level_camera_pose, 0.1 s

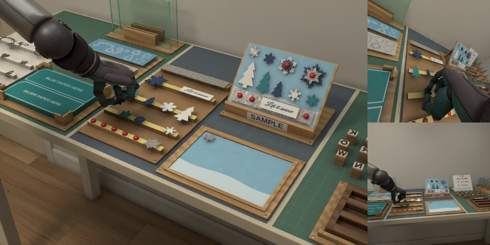R -159 607 930, 5 100 2, 89 -5 46, 6, tips 18 31 106, 18 61 108, 7 43 67, -10 41 59, -21 40 54. Base. Camera 644, -1 58 81, 100 2 0
R460652483505600502589495546006t500500500i500500500m500500500r500500500l500500500 B500500500

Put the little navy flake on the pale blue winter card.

R476648474505600502589495546004t500501499i500497499r500500499
